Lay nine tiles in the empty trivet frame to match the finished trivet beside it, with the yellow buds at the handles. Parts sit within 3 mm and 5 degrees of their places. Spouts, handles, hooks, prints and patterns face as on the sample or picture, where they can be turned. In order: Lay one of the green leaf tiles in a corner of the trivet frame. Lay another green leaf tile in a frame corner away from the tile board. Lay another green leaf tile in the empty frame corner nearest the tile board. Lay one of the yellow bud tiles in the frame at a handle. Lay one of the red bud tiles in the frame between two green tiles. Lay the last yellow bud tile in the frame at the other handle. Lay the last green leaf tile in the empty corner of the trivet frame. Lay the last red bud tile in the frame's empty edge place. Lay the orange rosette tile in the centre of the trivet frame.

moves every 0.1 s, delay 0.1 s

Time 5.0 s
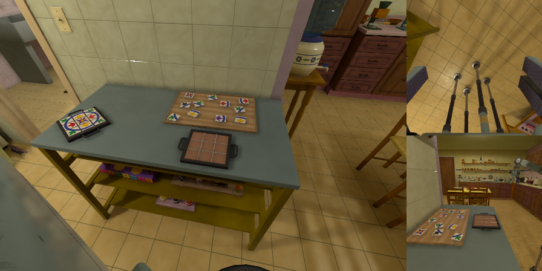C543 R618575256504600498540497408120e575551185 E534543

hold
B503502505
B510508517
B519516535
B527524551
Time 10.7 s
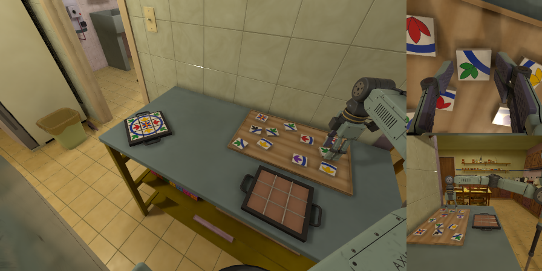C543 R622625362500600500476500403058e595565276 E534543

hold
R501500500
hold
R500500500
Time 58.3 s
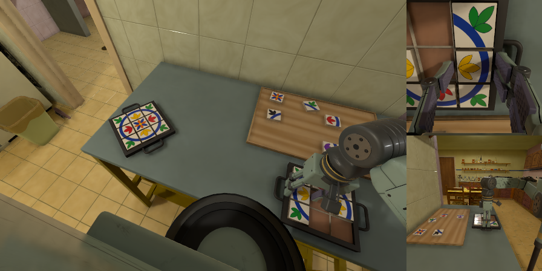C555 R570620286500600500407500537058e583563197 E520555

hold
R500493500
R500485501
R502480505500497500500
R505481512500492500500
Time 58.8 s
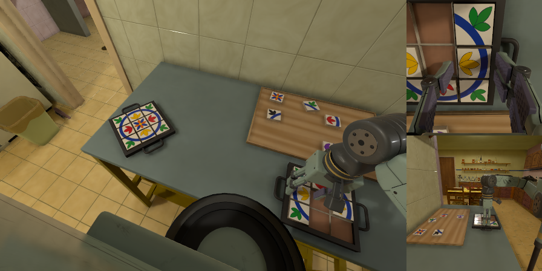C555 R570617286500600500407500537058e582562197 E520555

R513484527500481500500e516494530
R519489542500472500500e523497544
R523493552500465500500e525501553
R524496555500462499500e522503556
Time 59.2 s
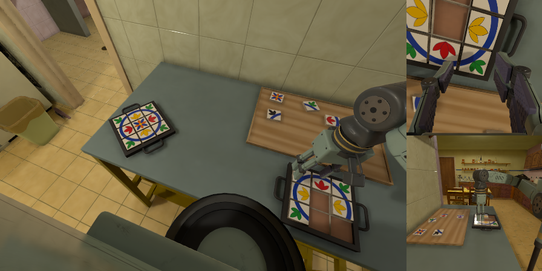C555 R574611297500600500401500513058e588560208 E520555

R525498556500461499500e519507557
R526500558500461499500e515506557
R526501557501461500500e510506555
R525500557501461499500e506505553
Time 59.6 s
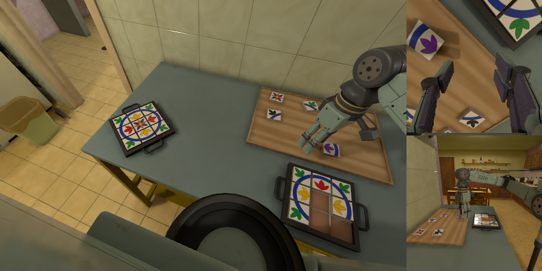C555 R584609319500600499408499460058e596562231 E520555

R526500558501460499500e503506554
R526501557501461499500e499503555
R526502557501462499500e495502554
R526503557501461499500e491501555
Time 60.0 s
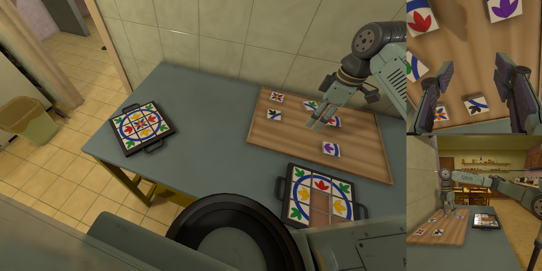C555 R595609343499600499443499418058e598564254 E520555

R524505554501463499500e488502553
R522507549501467499500e486504549
R517508536501475499500e488504536
R511507521501485499500
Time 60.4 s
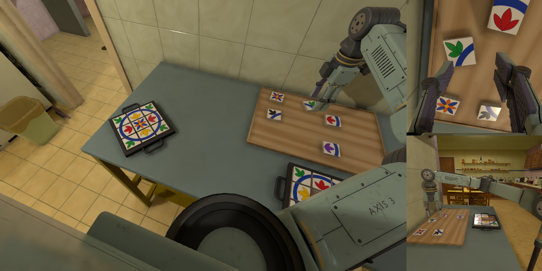C555 R605611367499600499497499400058e593565277 E520555

hold
R502501503
R501500500501500499500
hold
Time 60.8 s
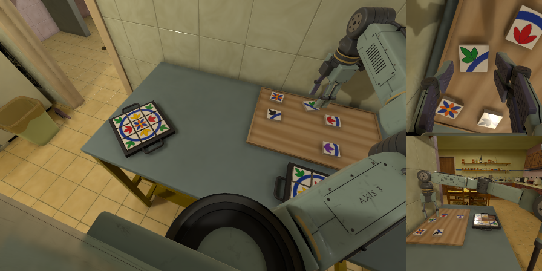C555 R607613370500600499505499400058e591565283 E520555

hold
R500500501
R500500503 B499501498
R499500506500499500500 B497503496
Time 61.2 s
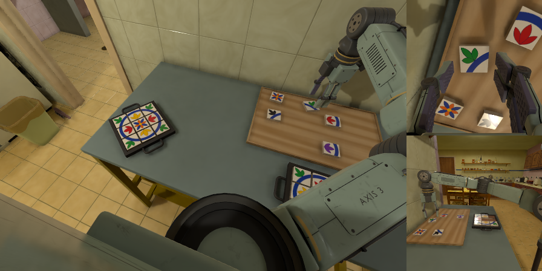C555 R607613370500600500505500400058e591565282 E520555

R498500509 B494506493
R497500512500498500500 B492508490
R496500516500497500500 B491509488
R496500517500497500500 B490510486
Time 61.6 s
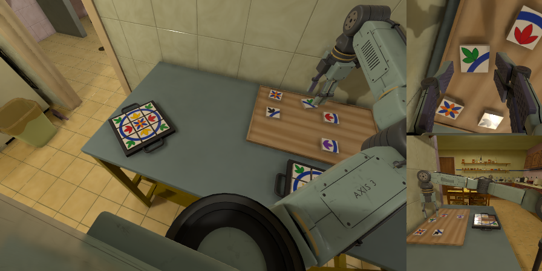C555 R606613374500600500508500400058e589566287 E520555

R495500518500497500500 B489510486
R495500517 B489511486
R495499516501498499500 B490510487
R497501515501498499500 B492509488
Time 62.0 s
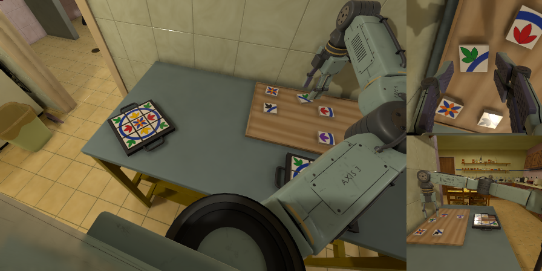C555 R604613382500600500511500401058e585566295 E520555

R498500512500498500500 B493507491
R498500508500498500500 B495505494
R498500504 B497502496
R499500502
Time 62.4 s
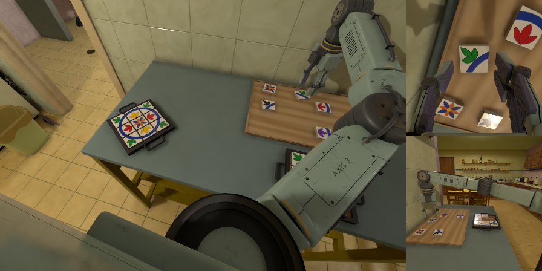C555 R603613386500600500514500401058e582565299 E520555

hold
hold
hold
hold
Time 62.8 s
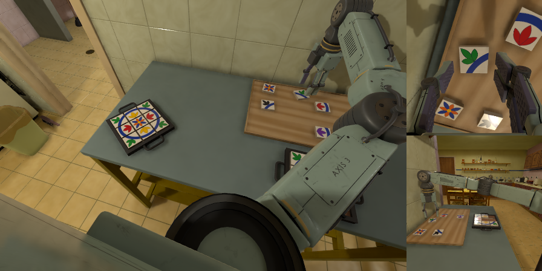C555 R603613386500600500514500401058e581565299 E520555

hold
R499509500
R498517500
R499520500
R500516500500500501479
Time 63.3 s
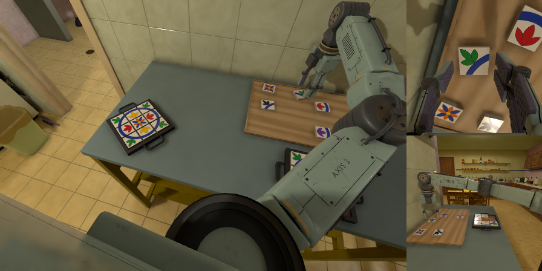C555 R603616386500600500514500401058e582567299 E520555

R500509500
R500504500500500500500
hold
hold
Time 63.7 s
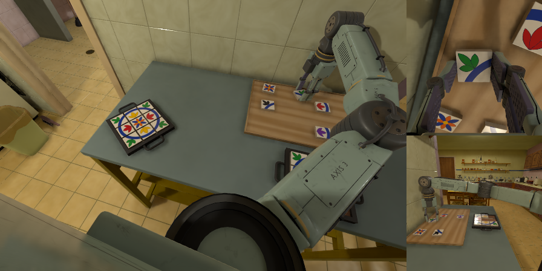C555 R603621386500600500514500401048e582570299 E520555

hold
hold
R500494500
R500487499
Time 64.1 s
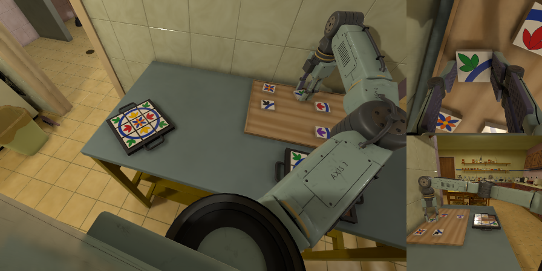C555 R603621386500600500514500401047e582570299 E520555

R499482495500503500500
R499481487500507500500
R498484469500516500500e520492467
R497488453500525500500e527493450
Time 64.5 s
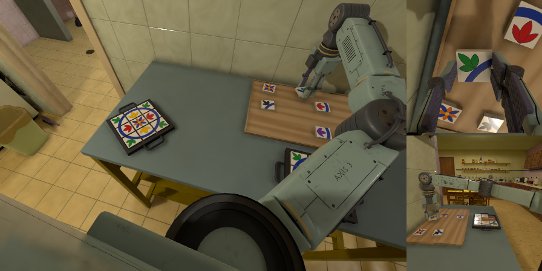C555 R602615384500600500510500400047e584567296 E520555

R496493441500531501500e529500439
R495497438499533502500e523501438
R495499436499534502500
R495501436499534501500
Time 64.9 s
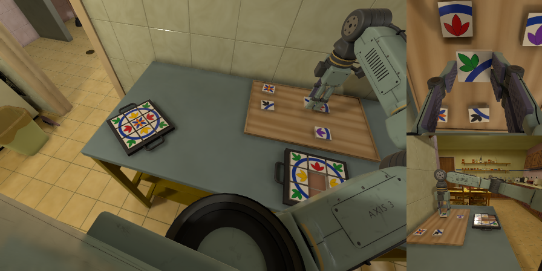C555 R601611362501600501470501405047e595566273 E520555

R495499435499536501500e509502436
R495500434499535501500e502486434
R495500435499535501500e497483435
R495500435499535501500e492487434
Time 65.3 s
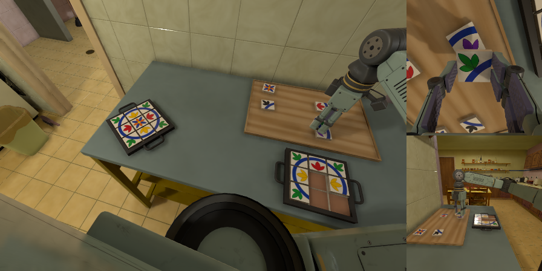C555 R599611336501600501429501430047e598565247 E520555

R495499435499535502500e489496437
R495500436499534502500e484498438
R495502435499535501500e479499437
R495504436499535500500e474499438
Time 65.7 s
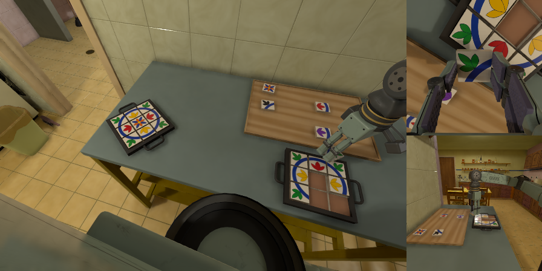C555 R597611310500600500404500471047e594562220 E520555

R495505439499533501500e471501442
R496507444500530501500e469502449
R497508459500522501500
R498508476499513501500
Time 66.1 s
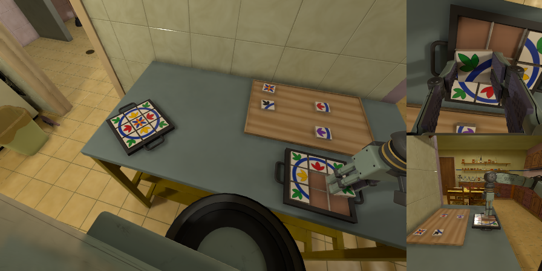C555 R595612288500600500401500512047e582562196 E520555

R499505491499505501500
hold
hold
hold
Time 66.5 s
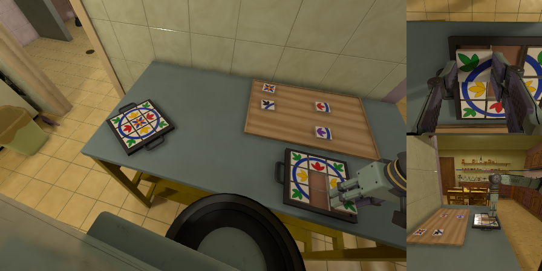C555 R594615279499600500404500528047e578564191 E520555

R501504500
R501509500500500499500
R501511500
R501509500
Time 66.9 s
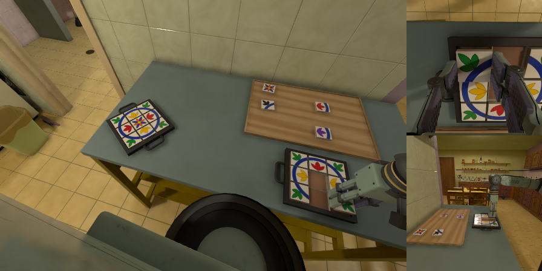C555 R594617279500600500404500528047e578565191 E520555

R500507500
R500505500500500500511
hold
hold
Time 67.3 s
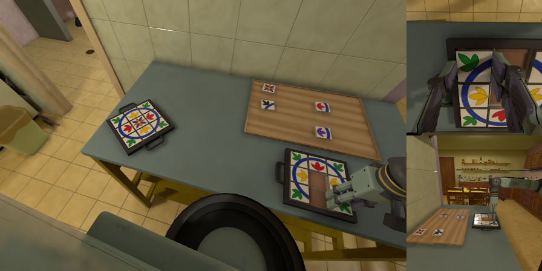C555 R595620279500600500404500528049e578566190 E520555

hold
hold
hold
R500492500
